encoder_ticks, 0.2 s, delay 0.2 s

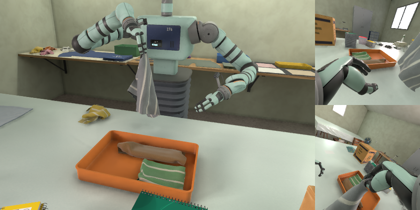R joints 66 40 -38 124 81 -95 88, 443 3 365, 6 36 -93, 87 44 23, 0, tips 9 40 101, 17 38 103, 1 45 104. L joints -3 53 -9 114 99 -42 33, 402 237 140, 0 -82 -57, -100 0 0, 34, tips 12 -16 104, 18 -63 105, 3 -63 105. Torso joints 280. Base. Camera 1253 263 470, -90 -22 -37, -25 97 3
2801,2506,1621,3460,2968,969,3053,0,9,40,101,17,38,103,1,45,104,2009,2655,1948,3345,3178,1574,2426,34,12,-16,104,18,-63,105,3,-63,105,280,0,0,2048

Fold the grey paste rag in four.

2892,2493,1575,3399,3047,918,2964,0,18,66,85,15,20,92,4,33,98,2009,2655,1948,3345,3178,1574,2426,34,12,-16,104,18,-63,105,3,-63,105,280,0,0,2048
